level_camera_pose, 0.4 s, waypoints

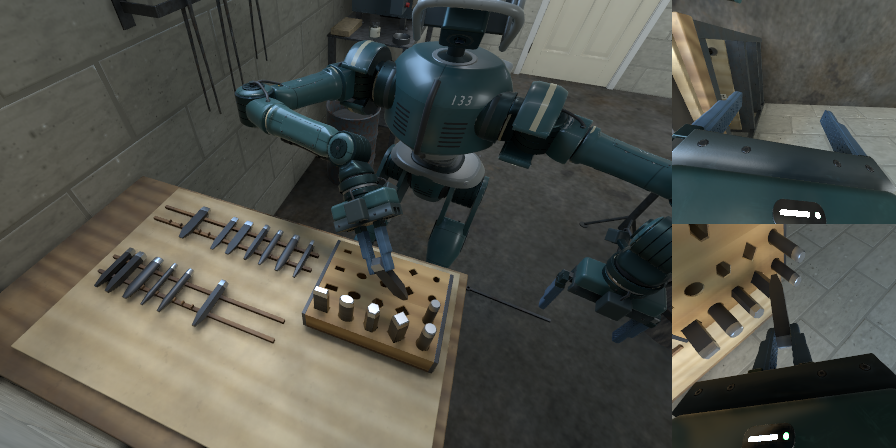R 82 464 329, 25 54 -80, 80 -58 -14, 19. L 446 550 279, 0 100 0, 85 0 -53, 110. Base. Camera 664, 1 74 67, 100 -1 0
R520616332525554420580442486019 L612637320500600500585500447110 B500500500

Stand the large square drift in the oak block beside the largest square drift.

R532619330529568432595489530000
